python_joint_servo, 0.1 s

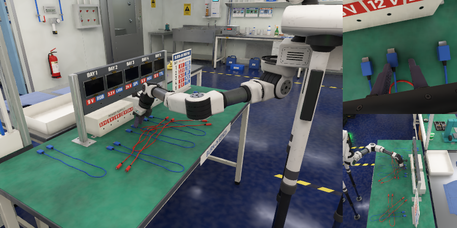R joints -56 83 93 90 -70 -68 -37, 872 100 22, 39 -1 -92, -1 -100 1, 34. Torso joints 613. Base. Camera 164 1074 587, 42 -81 -39, -89 -46 -1
arm.servo_j([-0.974, 1.457, 1.628, 1.567, -1.226, -1.179, -0.648])
arm.gripper.move(0.034)
torso.move(0.613)
base.move(0.000, 0.000, 0.000)

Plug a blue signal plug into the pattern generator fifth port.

arm.servo_j([-0.965, 1.437, 1.643, 1.543, -1.214, -1.163, -0.639])
arm.gripper.move(0.010)
